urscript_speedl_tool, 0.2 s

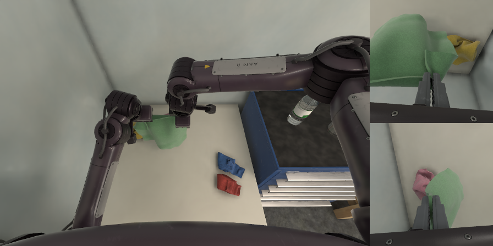R -7 531 404, -1 91 41, -1 41 -91, 4. L -164 531 394, 0 90 44, -100 0 0, 3. Base. Head 0 54. Camera 1642, 0 82 58, 100 0 0

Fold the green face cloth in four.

speedl(in_tool([0.002, -0.004, -0.006, 0.00, 0.00, 0.00]), a=5) # right
rq_move(241) # right
speedl(in_tool([0.000, -0.002, -0.003, 0.01, -0.01, 0.00]), a=5) # left
rq_move(255) # left
set_base([0.000, 0.000, 0.00])
set_head([0.00, 0.00])
